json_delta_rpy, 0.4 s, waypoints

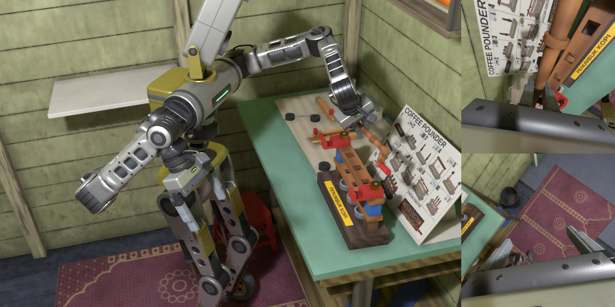R 336 -471 422, 42 -1 -91, 0 -100 0, 110. L 516 169 312, 19 48 -86, -64 -60 -48, 17. Base. Camera 837 -1175 1162, -43 71 -57, 88 47 -7

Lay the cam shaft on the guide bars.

{"right": {"position": {"x": 0.1, "y": 0.1, "z": -0.1}, "rotation": {"roll": 0.0, "pitch": 0.1, "yaw": 0.0}}, "left": {"position": {"x": -13.1, "y": -88.4, "z": -62.6}, "rotation": {"roll": 12.9, "pitch": -6.5, "yaw": -2.7}, "grip": 0.00}, "base": {"forward": 0.0, "left": -0.1, "turn_left": 0.0}}
